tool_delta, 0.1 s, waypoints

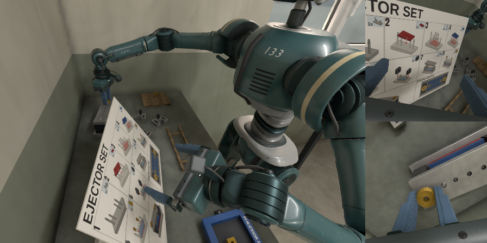R -335 472 796, 0 100 0, -12 0 -99, 26. L -11 331 277, -72 40 56, 49 -28 83, 110. Base. Camera 1424, 4 58 81, 100 -7 0

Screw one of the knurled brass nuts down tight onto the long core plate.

R499500500500500557474 L500500500 B500500500
